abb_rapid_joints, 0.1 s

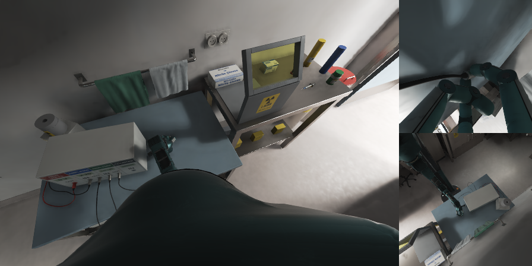R joints -17 15 73 -6 -79 34, 569 70 7, 73 -22 -64, 62 -18 77, 21, tips 0 29 105, 15 9 152, -9 5 148. Torso joints 743. Base. Camera 95 -15 822, 50 -11 -86, -22 -98 0
MoveAbsJ [-16.8,14.6,72.7,-6.0,-79.1,34.0], vmax, fine, tool0;
g_MoveTo 21.5;
Set_thumb [0.0,29.3,104.7];
Set_index [14.9,8.6,152.4];
Set_middle [-9.2,5.3,148.3];
Set_torso [743.0];
Set_base [0.0,0.0,0.0];

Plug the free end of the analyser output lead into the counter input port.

MoveAbsJ [-16.8,14.2,75.0,-5.8,-81.3,33.9], vmax, fine, tool0;
g_MoveTo 6.9;
Set_thumb [0.0,29.4,104.6];
Set_index [-1.1,-0.4,143.4];
Set_middle [7.5,-4.5,135.8];
